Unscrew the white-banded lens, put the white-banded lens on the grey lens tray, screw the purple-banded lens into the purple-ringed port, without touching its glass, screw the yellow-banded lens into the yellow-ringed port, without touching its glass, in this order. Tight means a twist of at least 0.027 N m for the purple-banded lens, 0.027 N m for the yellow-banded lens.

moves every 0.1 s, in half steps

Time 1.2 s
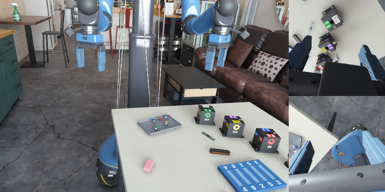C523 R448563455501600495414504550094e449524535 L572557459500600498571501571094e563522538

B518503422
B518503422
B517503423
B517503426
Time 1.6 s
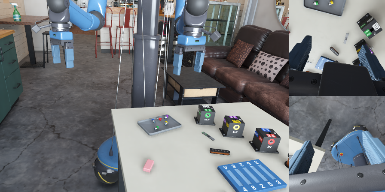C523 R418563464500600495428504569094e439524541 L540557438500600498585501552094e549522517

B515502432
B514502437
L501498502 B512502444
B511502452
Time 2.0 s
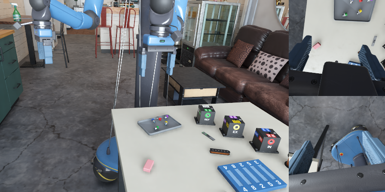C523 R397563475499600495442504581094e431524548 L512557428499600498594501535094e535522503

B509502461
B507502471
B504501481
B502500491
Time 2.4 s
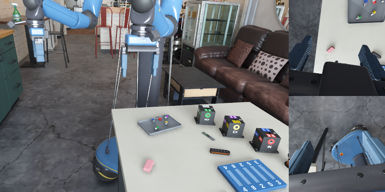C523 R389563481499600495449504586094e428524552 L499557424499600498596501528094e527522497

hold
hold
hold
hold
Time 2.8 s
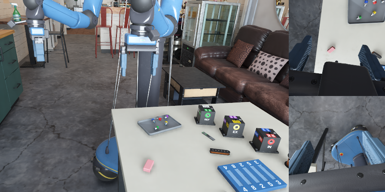C523 R389563482499600495449504586094e428524552 L499557425499600498596501528094e527522497

hold
R500502500 L500502500
R500512500e500514500 L500512500e500514500
R501528502e500530500 L501528502e500530500
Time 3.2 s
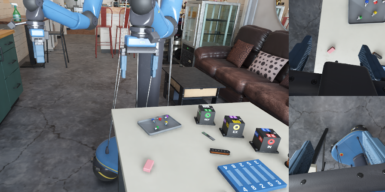C523 R389564481499600495449504586094e428525552 L499558424499600498596501528094e527523497

R501542502e500540500 L501542502e500540500
R500550500e501542502 L500550500e501542502
R500548500e501542502 L500548500e501542502
R500544500e500540500 L500544500e500542500
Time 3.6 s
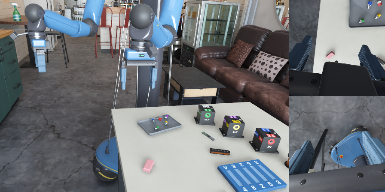C523 R389576481499600495449504586094e428534552 L499570425499600498596501528094e527533497

R500538500e500540500 L500540500e500540500
R500536500e500540500 L500536500e500540500
R500528500e499540498 L500526500e499538496
Re499526498 L500512500e499524496
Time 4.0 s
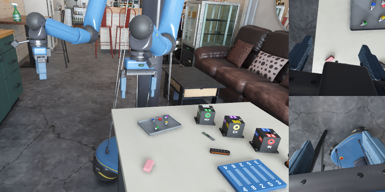C523 R389583481499600495449504586094e428543552 L499577425499600498596501528094e527542497

hold
hold
hold
hold
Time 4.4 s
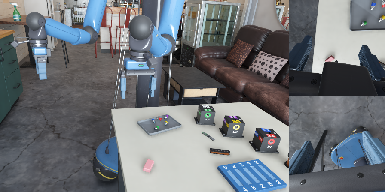C523 R389583481499600495449504586094e428544552 L499577424499600498596501528094e527542497

L518498504494486500500
L535498505486468502497
L554496508478450504500
L569492510473438507496
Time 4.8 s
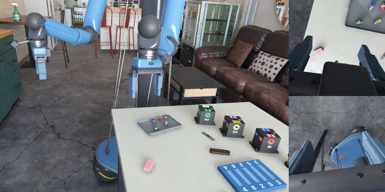C523 R389583481499600495449504586094e428544552 L506576425499599488587507548091e531546504

L576492512470432510500
L576492512469432515500
L575492511470432519500
L577492510471432522496
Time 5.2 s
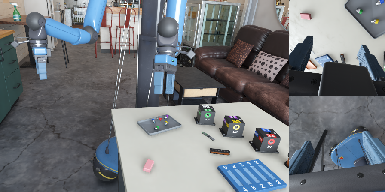C523 R389583481499600495449504586094e428544552 L525574428500593463544533584086e538550520

L583494515474430526500
L590496517479426529497
L595498520487422528500
L598502523495420528500
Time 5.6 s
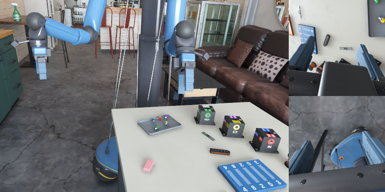C523 R389583481499600495449504586094e428544552 L546573432506588452483548586083e540551534

L594508524502422524500
L587512524510426520496
L583512523514428515500
L579512524517432510500
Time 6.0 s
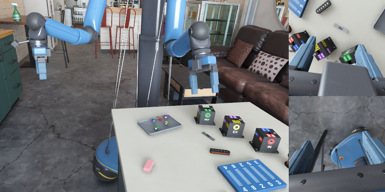C523 R389583481499600495449504586094e428544552 L563575436515591462438538568079e540551532

L577512525518432505500
L575512525518432504497
L575512525515432500500
L573510524513436494500
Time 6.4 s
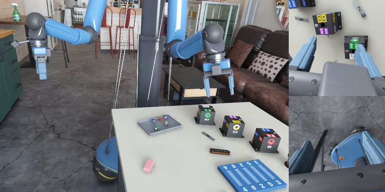C523 R389583481499600495449504586094e428544552 L582579442527595487408530526076e543550523

L560508521511448493500
L541504514507462494500
L521500507503480495500
L505500503501494498500
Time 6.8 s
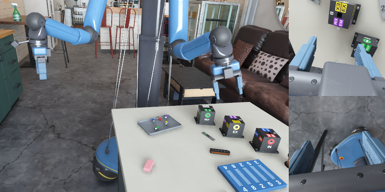C523 R389583481499600495449504586094e428544552 L589579445533594498406533505076e545549517

hold
hold
L502512501501500496491
L507528504499500490474
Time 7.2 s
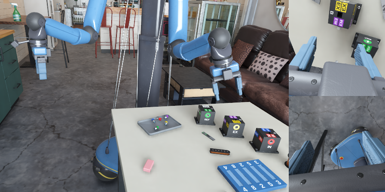C523 R389583481499600495449504586094e428544552 L590582445535594499406535505076e545549518

L508546506499500482500
L508556508500498477460
L510560508499498475467
L512558507498500476473
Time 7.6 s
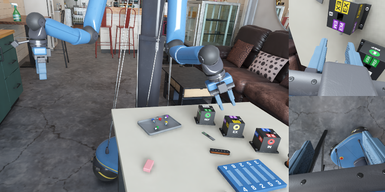C523 R389583481499600495449504586094e428544552 L592594446550586499414550503031e543550523

L514554506497500482500
L515546502499500488500
L516536500500500494500
L516526498499500498497
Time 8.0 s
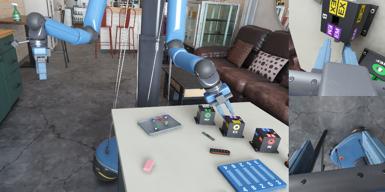C523 R389583481499600495449504586094e428544552 L595603447557582498418557503025e542550525

L514518498
L510512499
hold
hold
L500500500
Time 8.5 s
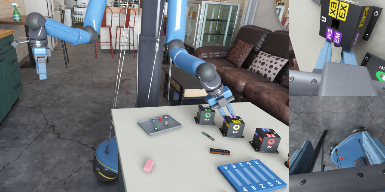C523 R389583481499600495449504586094e428544552 L597606447557582498418557503022e542550524

hold
L500500500500500500485
hold
hold
hold
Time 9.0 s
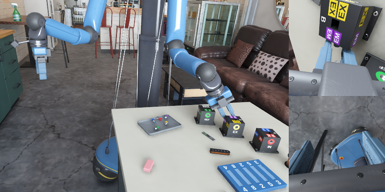C523 R389583481499600495449504586094e428544552 L597606447557582498418557503020e542550524

hold
hold
hold
L500500500500500508500
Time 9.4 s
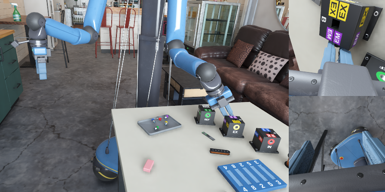C523 R389583481499600495448504586094e428544552 L597606447556582498418557503011e542550524

L498498501500500516500
L498498501501500527500
L498500501501500535500
L498500501500498539500
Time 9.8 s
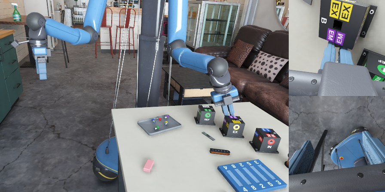C523 R389583481499600495448504586094e428544552 L597606447536593499407536503011e544550522

L498498501500498537500
L500498500500500529500
L500498500501500520510
L500498500501500510508
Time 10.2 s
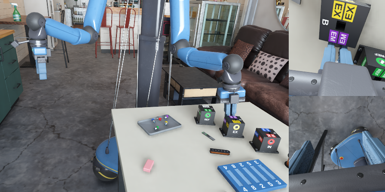C523 R389583481499600495449504586094e428544552 L597606447516599500401516503012e549549517

hold
hold
L498500501
L494502500
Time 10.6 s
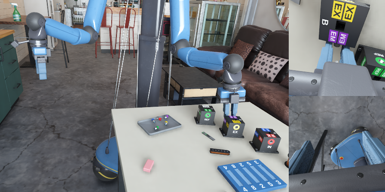C523 R389583481499600495449504586094e428544552 L597606446516599500401516503019e549549517

L492504500
L496516501
L502532501
L505542503
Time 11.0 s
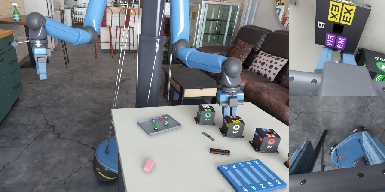C523 R389583481499600495448504586094e428544552 L597610446516599499401516503020e549549517

L507538502
L509524502
L513506501
L508482500
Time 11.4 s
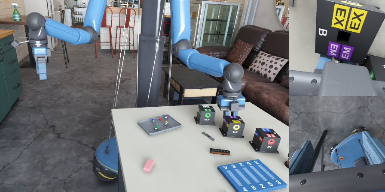C523 R389583481499600495449504586094e428544552 L598614447515599500401515504020e550549516

L502466501
L500458500
L498460501
L488478501
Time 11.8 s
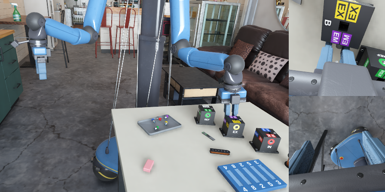C523 R389583481499600495449504586094e427544552 L598606447516599499401516503019e549549516

L482496501
L488518501
L500532500
L504540501
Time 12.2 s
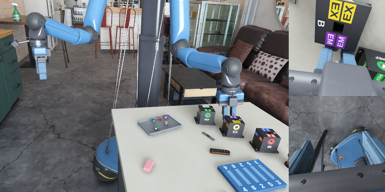C523 R389583481499600495448504586094e428544552 L597610447516599499401516503020e549549517

L507538502
L511526501
L513506501
L508482500
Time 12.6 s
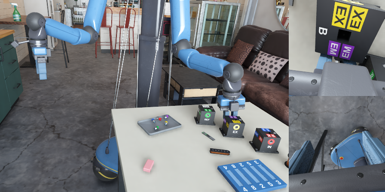C523 R389583481499600495449504586094e428544552 L599614447516599500401516503020e550549516

L502464501
L501456502
L498460501
L494480502
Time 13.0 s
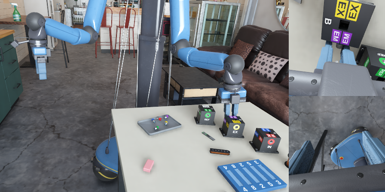C523 R389583481499600495449504586094e427544552 L598607447516599500401516504019e549549517

L492494500
hold
hold
hold
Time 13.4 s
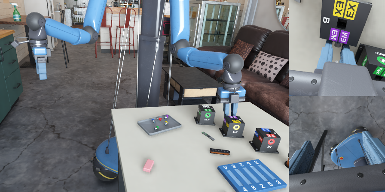C523 R389583481499600495448504586094e428544552 L597606447516599500401516503019e549549517

hold
L494500500
L490502501
L494510502
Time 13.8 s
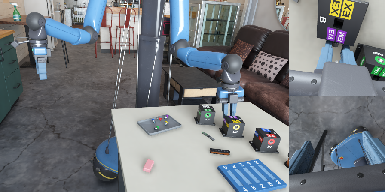C523 R389583481499600495449504586094e428544552 L596606447516599500401516503019e548549518

L498518501
L501524502
L504522501
L511512501
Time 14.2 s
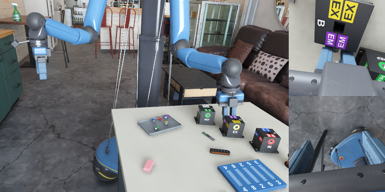C523 R389583481499600495449504586094e428544552 L597611447516599500401516503019e548549517

L516500500
L511488501
L502482501
L500478500
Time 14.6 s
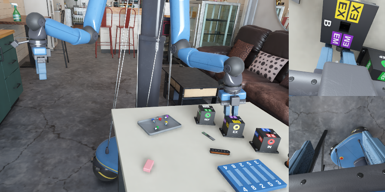C523 R389583481499600495449504586094e428544552 L598609447516599500401516504020e549549517

L498478501499500498500
L496488501500498484500
L494498502500498469500
L496500501499500451500
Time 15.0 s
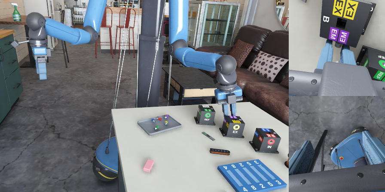C523 R389583481499600495449504586094e428544552 L597606447527596500404527503019e546550520

L500500500498500438500
L500498500497500445500
L500498500500502461489
L502498499501502479500
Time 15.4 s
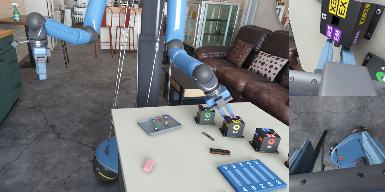C523 R389583481499600495449504586094e428544552 L597606447563577498423563503019e542550526

L502500499
hold
hold
hold
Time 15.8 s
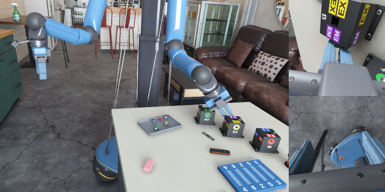C523 R389583481499600495449504586094e428544552 L598606447564577498423564503011e542550526

L500500500499500502500
L498500501500500515496
L499500502500500531504
L499502502502498551500
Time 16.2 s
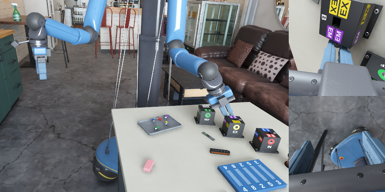C523 R389583481499600495449504586094e428544552 L597606447550587498413550503011e543550525

L497502503503498565500
L497502503502500570500
L497502503501500570500
L497502503501498572500
